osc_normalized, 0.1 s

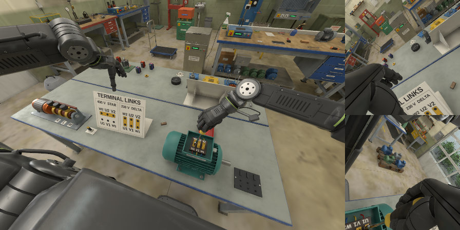R 424 -21 398, 4 10 -99, -64 77 6, 21, tips 13 22 105, 18 52 105, 3 59 105, -10 51 101, -23 53 91. L 443 369 528, 0 0 -100, -98 -21 0, 81, tips 13 10 103, 18 -89 104, 3 -90 105, -11 -90 102, -24 -88 86. Base. Camera 127 26 803, 61 21 -77, 33 -94 0

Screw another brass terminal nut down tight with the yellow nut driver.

[-0.005, 0.015, -0.005, -0.001, 0.023, -0.160, 0.86, 0.000, 0.000, 0.000, 0.000, 0.000, 0.000, 0.000, 0.000, 0.000, 0.000, 0.000, 0.000, 0.000, 0.000, 0.000, 0.000, 0.000, 0.000, 0.000, 0.000, 0.000, -1.00, 0.000, 0.000, 0.000, 0.000, 0.000, 0.000, 0.000, 0.000, 0.000, 0.000, 0.000, 0.000, 0.000, 0.000, 0.000, 0.000, 0.000, 0.000]
